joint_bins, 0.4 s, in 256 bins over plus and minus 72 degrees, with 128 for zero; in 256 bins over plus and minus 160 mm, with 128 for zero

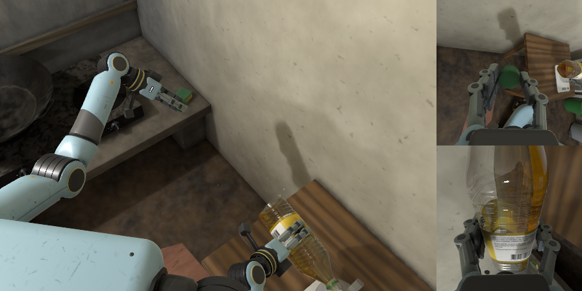R joints -26 15 132 -36 -59 154, 370 -402 204, 70 -53 -49, -32 37 -87, 76. L joints 62 -12 52 -145 89 153, 684 -34 327, 14 -70 -70, -69 -58 44, 35. Torso joints 295. Camera -48 -262 1146, 59 9 -80, 15 -99 -1

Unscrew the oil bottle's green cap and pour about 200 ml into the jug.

126 132 131 129 129 137 163 128 128 128 128 128 128 63 128
